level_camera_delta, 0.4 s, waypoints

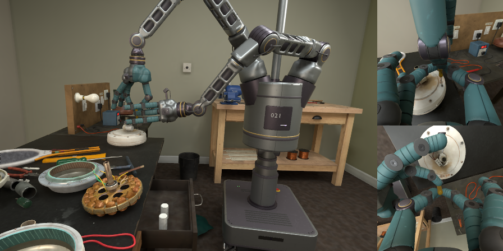R -285 167 1237, -4 100 8, -97 -6 24, 6, tips 0 -19 231, 37 125 232, 0 15 233, -37 124 232. L -274 201 1230, -97 14 21, 22 7 97, 10, tips 0 20 232, 37 -124 232, 0 -18 232, -37 -124 232. Camera 496, 1 21 98, 100 -4 0

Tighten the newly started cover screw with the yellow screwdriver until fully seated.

R498501498501507501494t500525489i500500500m500463480r500500500 L502502502499508499490t500473487i500500500m500536482r500500500
